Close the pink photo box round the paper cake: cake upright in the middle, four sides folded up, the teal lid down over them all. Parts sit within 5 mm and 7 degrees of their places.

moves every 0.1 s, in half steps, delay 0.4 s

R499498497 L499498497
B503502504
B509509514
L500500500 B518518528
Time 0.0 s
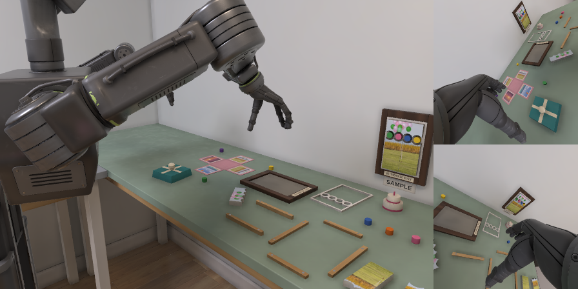C516 R538552473500600500595500531081t513490603i518589604m503590605r489590602l476588586e509495390 L451550555500600500405500469081t513510603i518411604m503410605r489410602l476412586e363540535

B527527541
B534535552
R500502507 B538541560
B541544566
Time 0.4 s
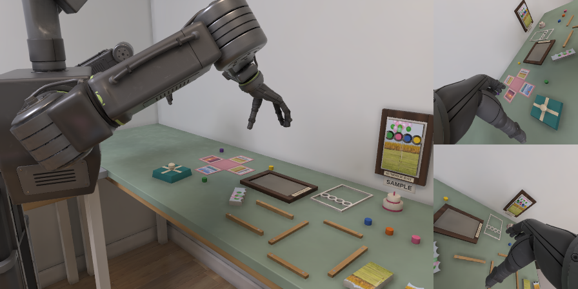C516 R538552479499600501594500533081t513490603i518589604m503590605r489590602l476588586e510495394 L448550558500600500406500466081t513510603i518411604m503410605r489410602l476412586e362540537

B543545569
B543545568
B540543564
B536539558
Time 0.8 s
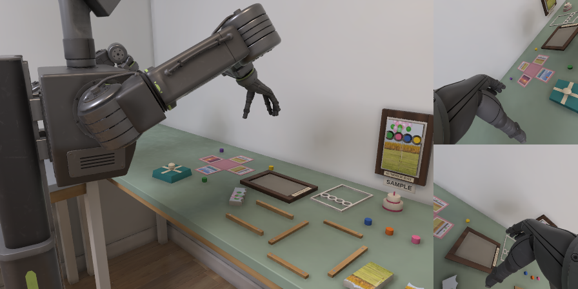C516 R535553521499600500588501548081t513490603i518589604m503590605r489590602l476588586e521495428 L435551584500600500413500451081t513510603i518411604m503410605r489410602l476412586e353540547

B531532549
B524524538
B515516524
B507507510
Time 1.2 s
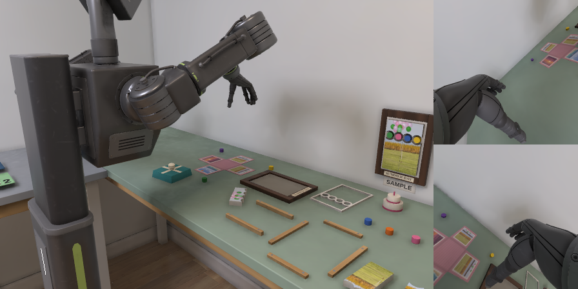C516 R522553569499600500576501565081t513490603i518589604m503590605r489590602l476588586e527495475 L411551610500600500424500435081t513510603i518411604m503410605r489410602l476412586e339540557

hold
hold
hold
hold
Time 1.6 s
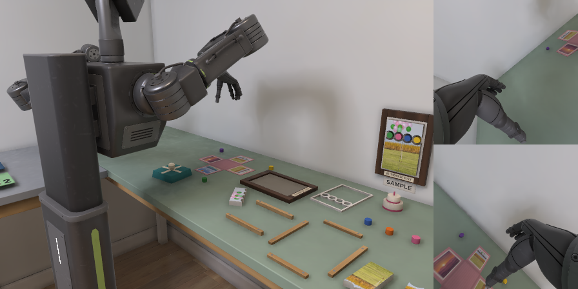C516 R512553591500600500569501572081t513490603i518589604m503590605r489590602l476588586e526495503 L397551622500600500431500427081t513510603i518411604m503410605r489410602l476412586e329541562

hold
hold
hold
hold
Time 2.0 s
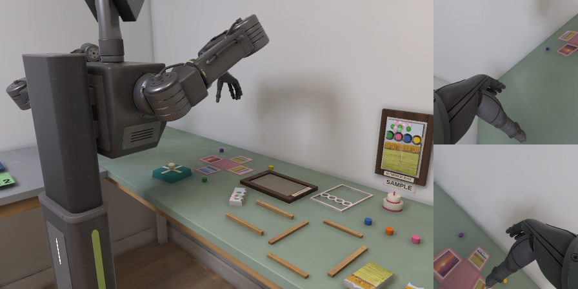C516 R512552590499600500569500572081t513490603i518589604m503590605r489590602l476588586e526495504 L397550620500600500431500428081t513510603i518411604m503410605r489410602l476412586e329540562

hold
hold
hold
hold
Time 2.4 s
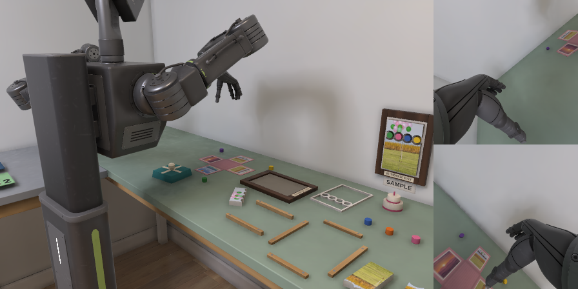C516 R512552590499600500569500572081t513490603i518589604m503590605r489590602l476588586e526495504 L397550621500600500431500427081t513510603i518411604m503410605r489410602l476412586e329540562

L502502497498500499500
L506510499498502496500e502510501
L509518501494504494500e506520506
L512526503494506491500e511526509
L518534505492508490500e512534511
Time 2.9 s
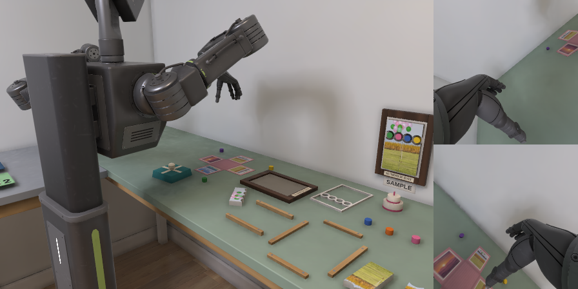C516 R512552591499600500569500572081t513490603i518589604m503590605r489590602l476588586e526495504 L397550621500600500431500427081t513510603i518411604m503410605r489410602l476412586e329540562

L526540505491510489500e514540512
L534548503488514485500e522548517
L545554504487516484500e526552522
L558558503488520482500e533556527
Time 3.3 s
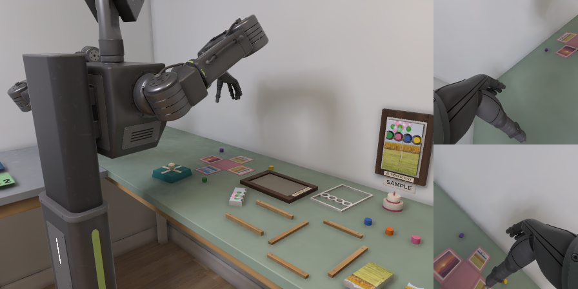C516 R512552590499600500569500572081t513490603i518589604m503590605r489590602l476588586e526495504 L398553621503600497430500429081t513510603i518411604m503410605r489410602l476412586e330543563

L569560500488522482500e539558531
L583560498488526482500e548558537
L597560492489530481500e554556541
L609558488491534482500e563552547
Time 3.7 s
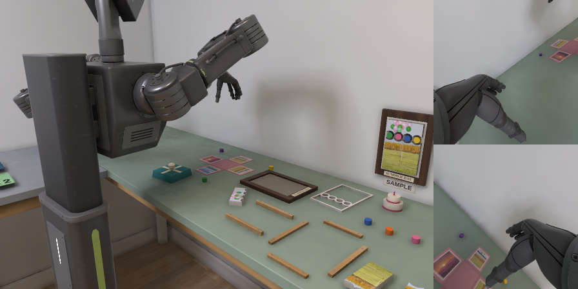C516 R512552590499600500569500572081t513490603i518589604m503590605r489590602l476588586e526495504 L403560622510599491425501433081t513510603i518411604m503410605r489410602l476412586e333550565

L619554483492538483500e568546553
L630548478496540485500e577538558
L634542472498542489500e582530561
L636536465501544491500e586520562
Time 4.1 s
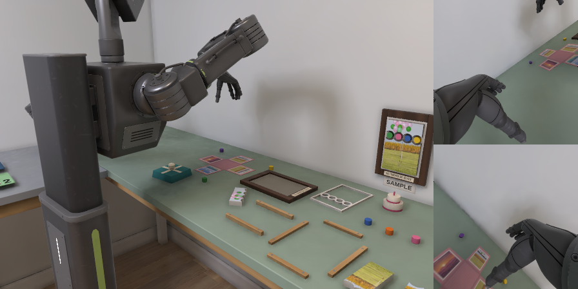C516 R512552591499600500569500572081t513490603i518589604m503590605r489590602l476588586e526495504 L416570623517597482417504444081t513510603i518411604m503410605r489410602l476412586e340559571

L634530462504546493500e588510563
L628526460509546497500e587498560
L618522460513544499500e586486559
L606518463515542503500e581476556
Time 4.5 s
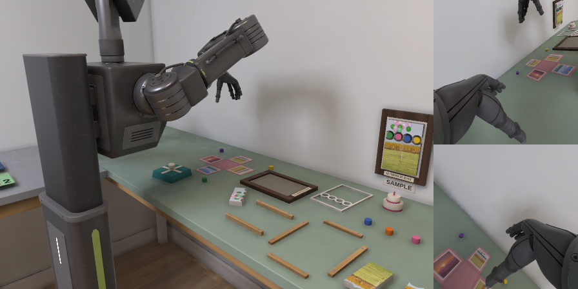C516 R512552591499600500569500572081t513490603i518589604m503590605r489590602l476588586e526495504 L436579620520594474408509463081t513510603i518411604m503410605r489410602l476412586e351565580

L594518467518540505500e577466554
L580516474522536507500e569454551
L565516481522534510500e564450545
L553514489524530511500e558450539
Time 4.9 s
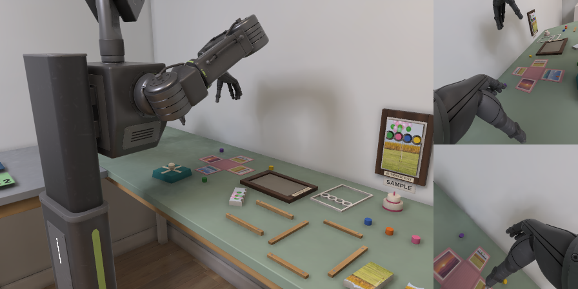C516 R512552591499600500569500572081t513490603i518589604m503590605r489590602l476588586e526495504 L456584614514595472401511487081t513510603i518411604m503410605r489410602l476412586e365565590

L541512496524526511500e550448533
L529510503523522513500e543448529
L521508509523518513500e537450524
L514506512521514512500e528454519
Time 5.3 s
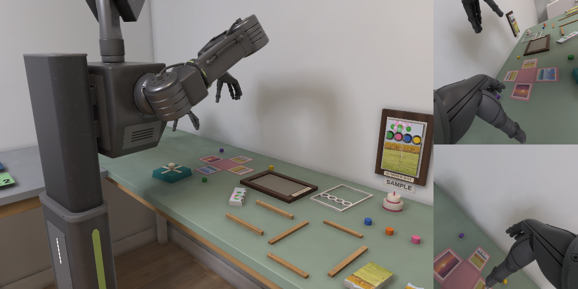C516 R512552591499600500569500572081t513490603i518589604m503590605r489590602l476588586e526495504 L470587610505598480401507510081t513510603i518411604m503410605r489410602l476412586e376559598

L508504513518512509500e526460515
L504502512514510507500e521466512
L501502510512508508500e516474508
L500500507e511484505
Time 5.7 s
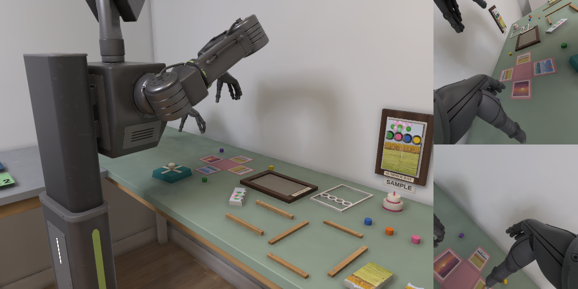C516 R512553591499600500569500572081t513490603i518589604m503590605r489590602l476588586e526495504 L475589611496600492403498523081t513510603i518411604m503410605r489410602l476412586e383551603

hold
hold
hold
hold
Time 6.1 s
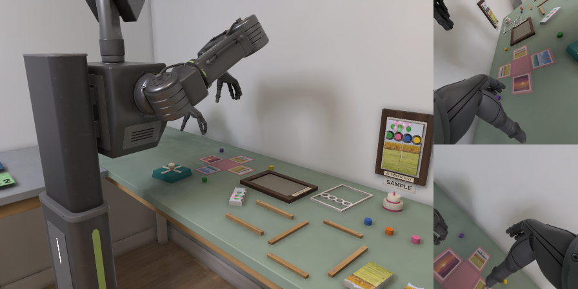C516 R512552591499600500569500572081t513490603i518589604m503590605r489590602l476588586e526495504 L476590613491600501405491529081t513510603i518411604m503410605r489410602l476412586e386545605

hold
hold
L499498494
hold
L499496494
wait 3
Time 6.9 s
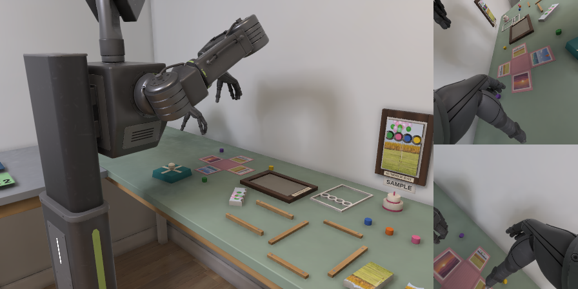C516 R512552591499600500569500572081t513490603i518589604m503590605r489590602l476588586e526495504 L476590614490599503405490529081t513510603i518411604m503410605r489410602l476412586e387544605

R519504479t500501501i500499501m500498500r500498500l500499501 L501500498
R540512462t500507501i500493501m500493500r500493500l500495503 L501502498
R566520436500502500500t500511501i500488501m500488500r500488500l500491504 L501504496
R586526418t500508501i500490500m500488500r500488500l501491504e559510422 L501506496
R598530407t500506500m500495500r500495500l501493503e562512407 L501506496
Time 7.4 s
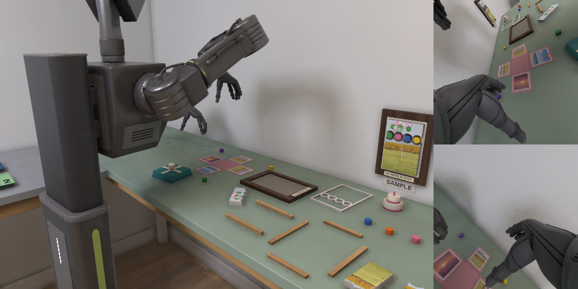C516 R512552591499600500569500572081t513490603i518589604m503590605r489590602l476588586e526495504 L476590614490599503405490529081t513510603i518411604m503410605r489410602l476412586e387544605

R604532401500502500500t500505500i500500499m500496500r500496500e559516400 L499506497
R604534401t500503500m500499500e556524398 L499506497
R604534401500502500500t500512500i500494500m500495499e550528396 L499508497
R605536399500504500500t500503500i500498500m500499500e544532395 L499508497
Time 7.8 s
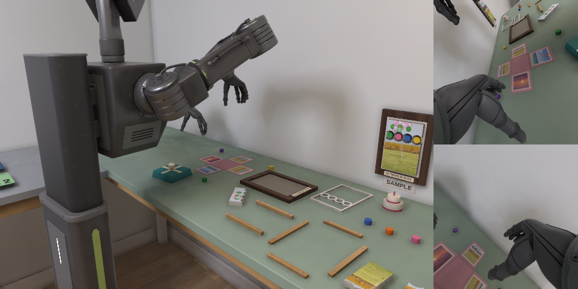C516 R521555583499600500570500572066t513499605i518577606m503579605r490579602l477580590e533496496 L476591614490599502405490529081t513510603i518411604m503410605r489410602l476412586e387544605

R605534399t500511500i500494500m500497500e536534395 L499508497
R602534400t500496500i500502500m500501501e528536396 L499508497503500499500
R602534400498502499500t500495500e521538399 L499508497
R604534401m500501500e515540405 L499508497
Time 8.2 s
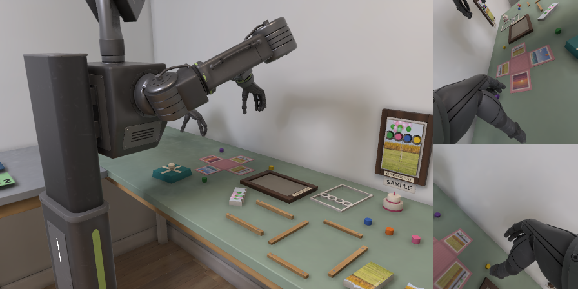C516 R538561568500600501570500571058t513504605i518575605m503575605r490575602l477576591e542499479 L476592614490599502405490529081t513510603i518411604m503410605r489410602l476412586e387545605

R604534401498502499500e512550402 L498508499
R604534401500504500500e509560407 L498508499
R604534401500504500500e503556413 L498508499
R604534401e497550421 L499508497
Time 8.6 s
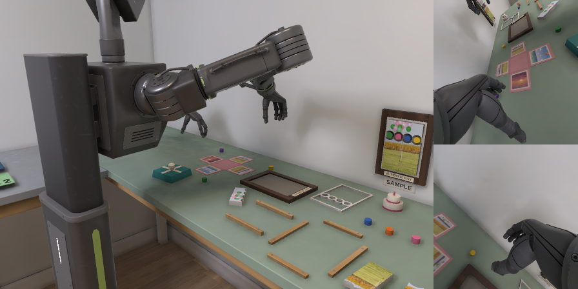C516 R554566552499600501571500570054t513507605i518573605m503574606r490575602l477576591e548504462 L476594614490599503405490529081t513510603i518411604m503410605r489410602l476412586e387545605

R604536401e492538430 L499508497
R604534401498502499500e490540438 L498508499
R604534401498504499500e491542448 L498508499
R604534401 L498506499
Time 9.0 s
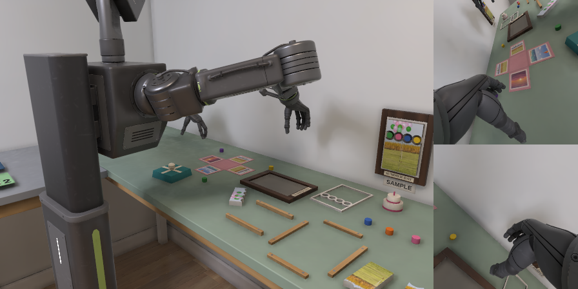C516 R571572537499600501572500569058t513504605i518574605m503574605r490575602l477576591e549513446 L476595614490599504405489529081t513510603i518411604m503410605r489410602l476412586e387546605

R604534401 L498506499
R604534401 L498508499
R603532403501504498500 L498508499
R603532403 L498508499
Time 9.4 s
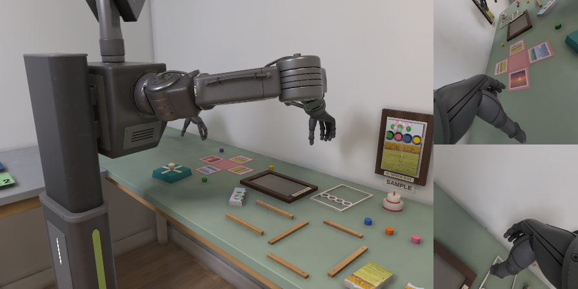C516 R588577522499600500573501568058t513504605i518574605m503574605r490575602l477576591e548519435 L476597614490599504405489529081t513510603i518411604m503410605r489410602l476412586e387546605

R604532401 L498508499
R604532401499502497500 L498508499
R602532404499502497500e513522535 L497508501
R590528416499502497500e514520543 L497506501
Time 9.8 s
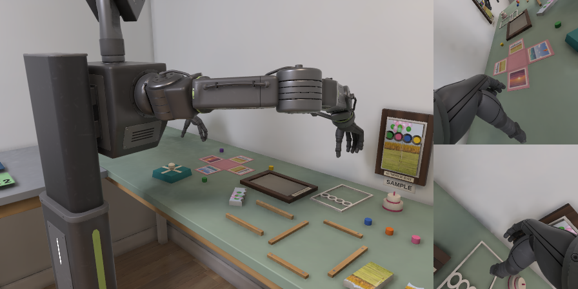C516 R605583506499600500574501568058t513504605i518575605m503574605r490575602l477576591e546524430 L476598614490599504405489529081t513510603i518411604m503410605r489410602l476412586e387547604

R573522433499502497500 L497506501
R546512456
hold
hold
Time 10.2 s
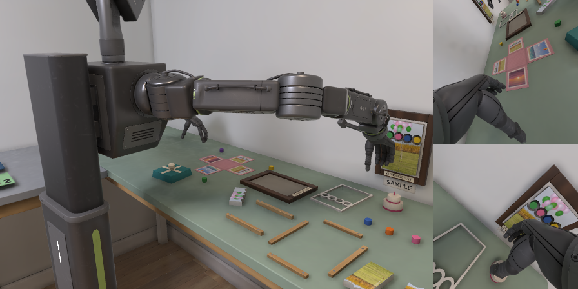C516 R622589491499600500575501566058t513504605i518575605m503574605r490575602l477576591e547528431 L476599614490599504405489529081t513510603i518411604m503410605r489410602l476412586e387547604

hold
hold
hold
R497498501
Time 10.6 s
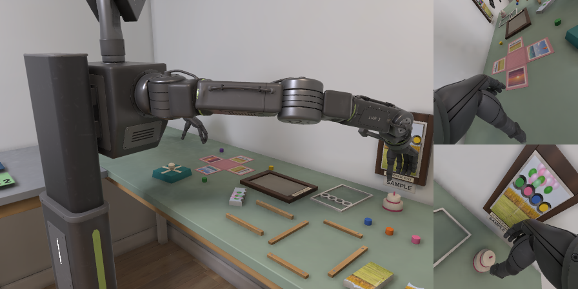C516 R632592482499600500575500566058t513504605i518575605m503574605r490575602l477576591e549530437 L476600614490599504405489529081t513510603i518411604m503410605r489410602l476412586e387548604

hold
R496496499 L496498502
hold
R496496499
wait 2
R497536498t500501500i500499500m500499500r500498500l500499500
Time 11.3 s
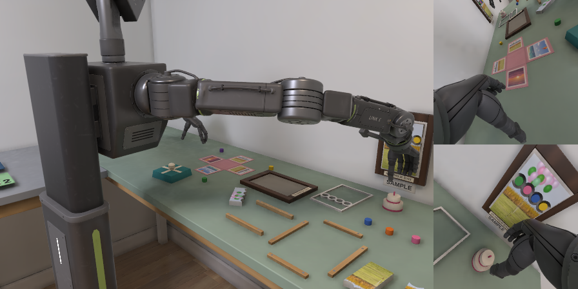C516 R632592482500600500575500566058t513504605i518575605m503574605r490575602l477576591e549531437 L476600614490599504405489529081t513510603i518411604m503410605r489410602l476412586e387548604

R497572498t500508500i500496500m500498500
R495590497t500502500i500499500m500499500 L498500499
R497584498t500509500i500495500m500497500
R497556498t500498500i500501500m500499500
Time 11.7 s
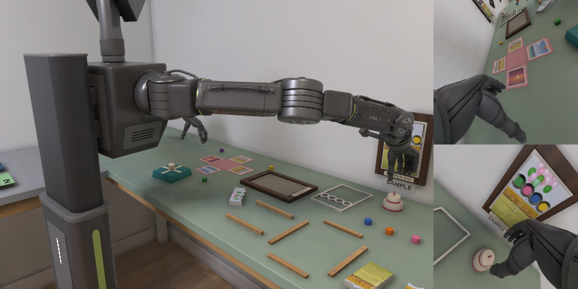C516 R632592482500600500575500566058t513504605i518575605m503574605r490575602l477576591e549530437 L476600614490599504405489529081t513510603i518411604m503410605r489410602l476412586e387548604

R497530498
Ri500502500m500501500
hold
hold
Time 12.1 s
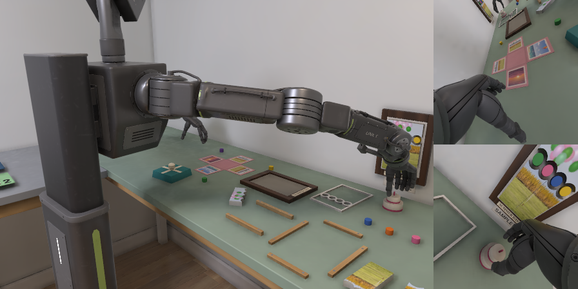C516 R632605481500600500575500566049t513510605i518571605m503572605r490573602l477575591e550536440 L476600614490599504405489529081t513510603i518411604m503410605r489410602l476412586e387548604

hold
Rt500505500i500495500m500494500r500495500l500493500
Rt500510500i500489500m500489500r500489500l500488500
Rt500511500i500489500m500488500r500488500l500487500
Rt500511500i500489500m500489500r500488500l499494500
Rt500503500i500494500m500495500r500495500l500495500
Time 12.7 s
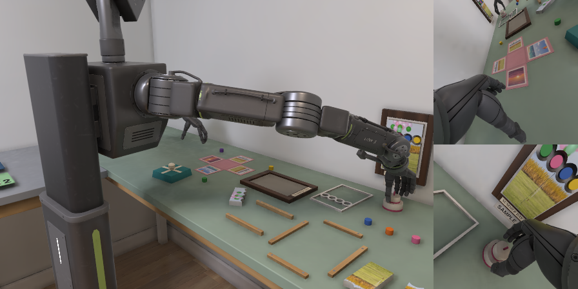C516 R632608481500600500575500566053t513507605i518573605m503573605r490573602l477575591e550539441 L476600614490599504405489529081t513510603i518411604m503410605r489410602l476412586e387548604

Ri500495500m500496500r500496500
Rt500504499i500498499m500499499r500496500l500494500
Rt501509498i500498499
Rl500497500
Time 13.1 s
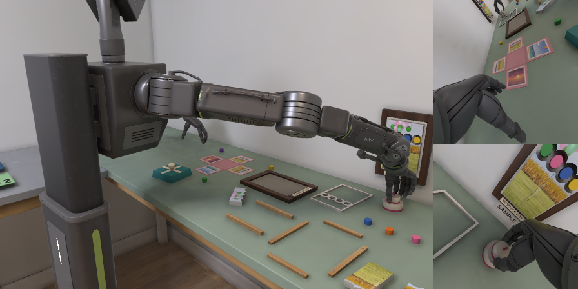C516 R632608481500600500575500566031t513517605i518561606m503561605r490561602l477562592e550539441 L476600614490599504405489529081t513510603i518411604m503410605r489410602l476412586e387548604

Rt501509498i500495499m500497499r500497500l500497500
Rt500507499i500494499m500496499
hold
hold
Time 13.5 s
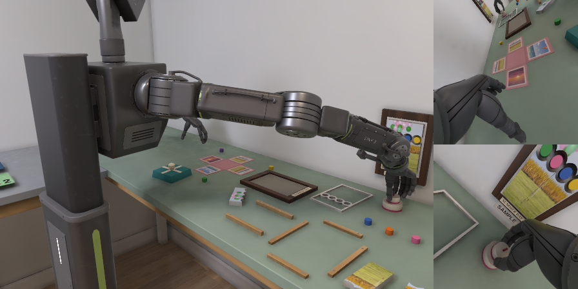C516 R632608481500600500575500566029t513517605i518559605m503559605r490555602l477557592e550539441 L476600614490599504405489529081t513510603i518411604m503410605r489410602l476412586e387548604

R497478501
R493458503
R473440518
R447436539500496500500e493446457
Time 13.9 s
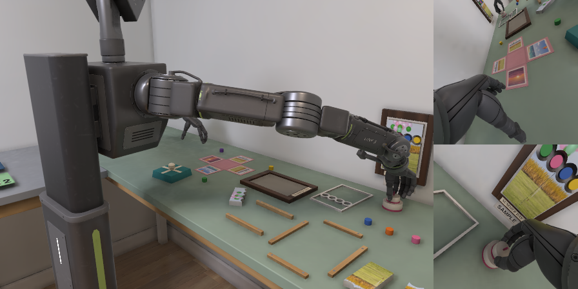C516 R632608481500600500575500566028t513518604i518559605m503559605r490553602l477554592e550539441 L476600614490599504405489529081t513510603i518411604m503410605r489410602l476412586e387548604

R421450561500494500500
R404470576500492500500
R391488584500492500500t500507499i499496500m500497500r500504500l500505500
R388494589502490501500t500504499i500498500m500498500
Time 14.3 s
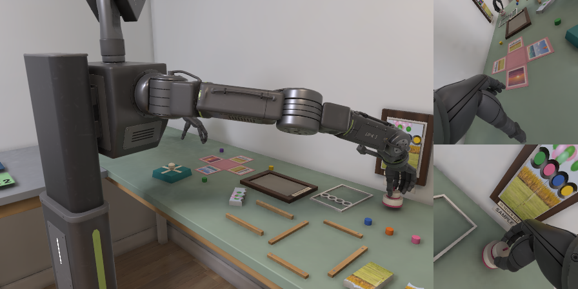C516 R631603482500600500575500566028t513518605i518559605m503559605r490553602l477554592e549536439 L476600614490599504405489529081t513510603i518411604m503410605r489410602l476412586e387548604

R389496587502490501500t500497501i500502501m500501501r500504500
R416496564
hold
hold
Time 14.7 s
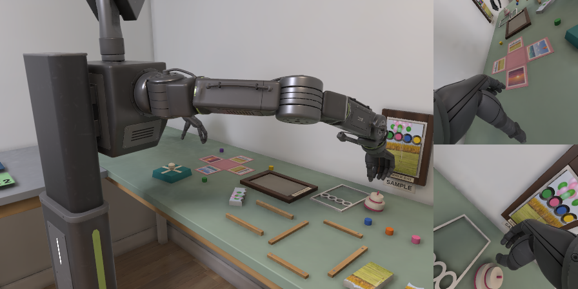C516 R618597493500600499573500568018t513525604i518554605m503556604r490553602l477555592e547529432 L476600614490599504405489529081t513510603i518411604m503410605r489410602l476412586e387547604

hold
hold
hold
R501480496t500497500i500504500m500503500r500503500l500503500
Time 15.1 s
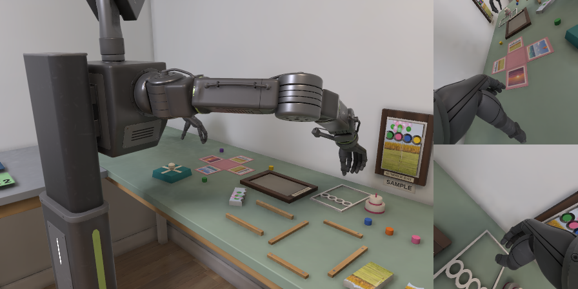C516 R604597504500600500570500571021t513523604i518556606m503557605r490557602l477559592e547527430 L476600614490599504405489529081t513510603i518411604m503410605r489410602l476412586e387547604

R504466486t500491500i500509500m500509500r500509500l500508500
R521466454t500486500i500514500m500514500r500513500l500514500
R539476420t500484500i500515500m500515500r500514500l501513500
R554488394t500489500r500510500
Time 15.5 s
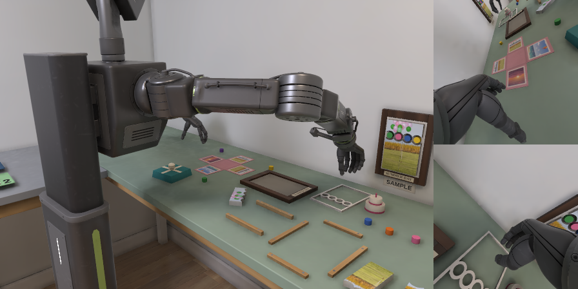C516 R603597504500600500570500571022t513522604i518556606m503557605r490557602l477559592e547527430 L476600614490599504405489529081t513510603i518411604m503410605r489410602l476412586e387547604

R559494386
R550498399l500501500
R539498420l500502500
R522498452
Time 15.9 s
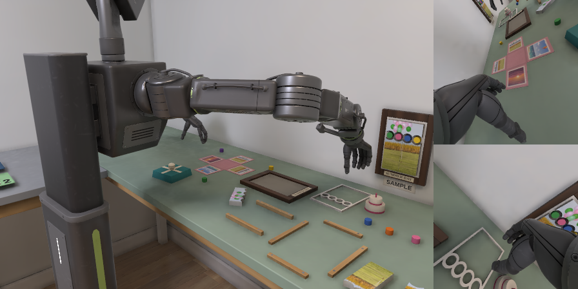C516 R607592497500600500570500571051t513508605i518572606m503572606r490571603l477574592e545527426 L476600614490599504405489529081t513510603i518411604m503410605r489410602l476412586e387547604

hold
hold
R501496496
hold
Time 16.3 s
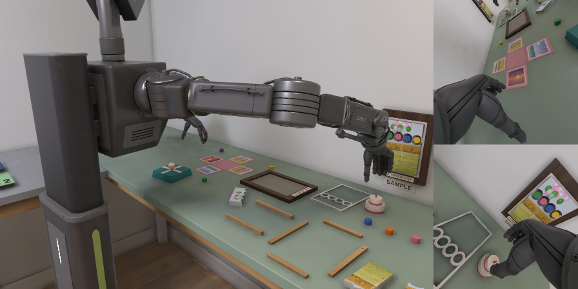C516 R615592482500600500570500572058t513504605i518575606m503575605r490575603l477576591e543529421 L476600614490599504405489529081t513510603i518411604m503410605r489410602l476412586e387547604

hold
R502536497t500502500i500499500m500498500r500499500l499500500
R506572494t500504500m500499500
R504590493t500508500i500497500m500498500
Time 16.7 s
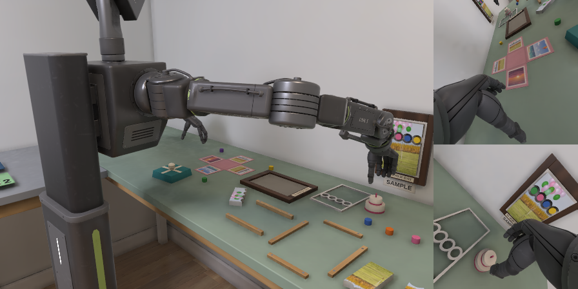C516 R617592480500600500570500571058t513504605i518575606m503575605r490575603l478575592e542529421 L476600614490599504405489529081t513510603i518411604m503410605r489410602l476412586e387547604

R503582495t500501500i500501500m500499500e515516532
R501556496i500499500
hold
Rt500498500
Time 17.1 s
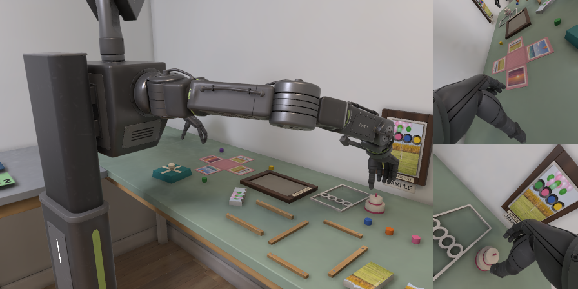C516 R617599479500600500570500572055t513506605i518574606m503574605r490574602l477573592e543530422 L476600614490599504405489529081t513510603i518411604m503410605r489410602l476412586e387547604

hold
hold
hold
Rt500505500i500496500m500494500r500495500l500497499
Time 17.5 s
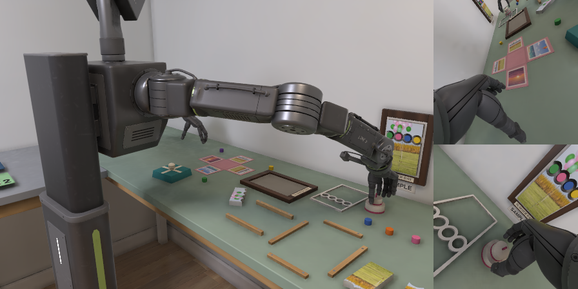C516 R618608478500600500570500571053t513507605i518573606m503573605r490574603l477573592e545532426 L476600614490599504405489529081t513510603i518411604m503410605r489410602l476412586e387547604

Rt500511500i500490500m500489500r500490500l500491499
Rt500511500i500489500m500488500r500488500l500491499
Rt500511500i500489500m500489500r500488500l500490500
Rt500503500i500494500m500494500r500494500l500495500
Rm500496500r500495500l500495500
Rt500503499i500497499m500500499r500495500l500495500
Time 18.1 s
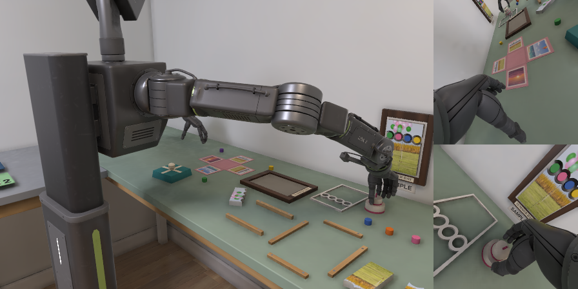C516 R618608478500600500570500571045t513510605i518569606m503568606r490569603l477569592e545532426 L476600614490599504405489529081t513510603i518411604m503410605r489410602l476412586e387547604

Rt501508498i500496499m500500499
Ri500497499
Rt501509498i500495499m500497499r500497500l500498500
Rt500507499
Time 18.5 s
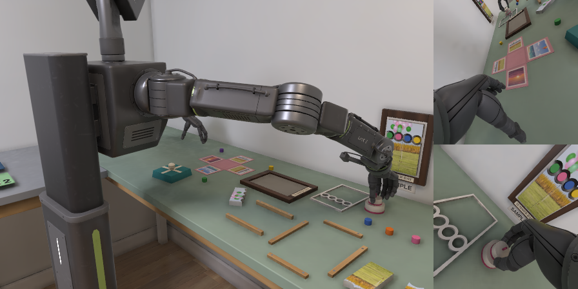C516 R618608478500600500570500571030t513516605i518560606m503559606r490559603l477560592e545532426 L476600614490599504405489529081t513510603i518411604m503410605r489410602l476412586e387547604

Ri500493499
Rm500497500l500499500
hold
hold
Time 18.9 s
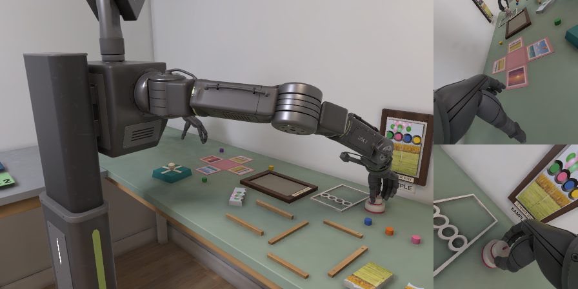C516 R618608478500600500570500571029t513519604i518561606m503559605r490554603l477556592e545532426 L476600614490599504405489529081t513510603i518411604m503410605r489410602l476412586e387547604

R497478501
R493458503
R474440521500498500500
R451436544
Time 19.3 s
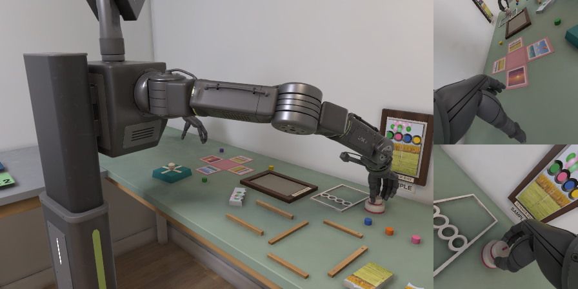C516 R618608478500600500570500571028t512518604i518559606m503558605r490552603l477554592e545532426 L476600614490599504405489529081t513510603i518411604m503410605r489410602l476412586e387547604

R426450568500494500500
R409470583500494500500
R399486594500492500500
R395494596500492500500
